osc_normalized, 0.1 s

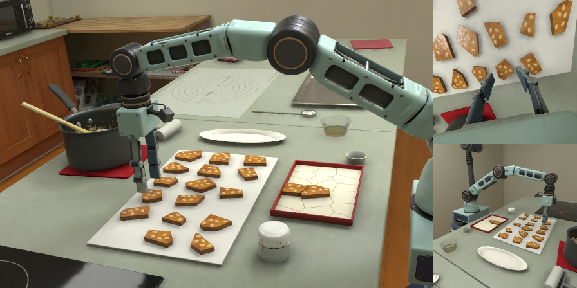R 681 66 65, -1 0 -100, -7 100 0, 61. Base. Camera 130 945 574, 36 -85 -39, -93 -36 -8

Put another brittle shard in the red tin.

[0.003, 0.002, -0.006, 0.000, 0.000, 0.000, 0.11, 0.000, 0.000, 0.000]
